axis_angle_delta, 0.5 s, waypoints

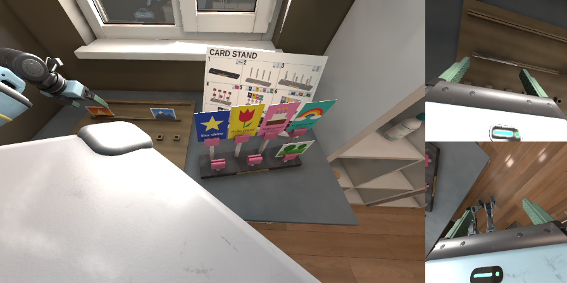R 375 -270 287, 1 1 -100, -1 -100 -1, 110. L 246 716 107, 31 21 -93, 59 -81 1, 110. Base. Head 38 54. Camera 191 45 482, 46 36 -81, 61 -79 0

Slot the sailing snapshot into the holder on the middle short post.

right position: 0.0 0.0 0.0
left position: 1.6 1.2 -5.1; rotation: 0.79 -0.59 -0.16 1.9
base: 0.0 0.0 0.0
